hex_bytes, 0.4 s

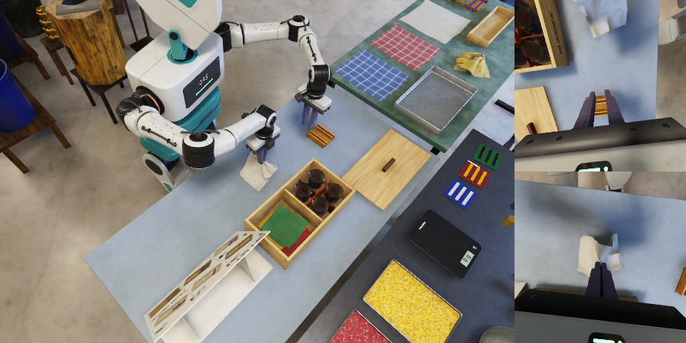R 57 1115 772, 0 100 0, 73 0 68, 3. L 244 1054 915, 0 100 0, -72 1 70, 22. Base. Camera 1211, 3 84 54, 100 -4 0

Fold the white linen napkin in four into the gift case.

7FF7FE5407FD7FA84CFFF800800800800800800D37800800800
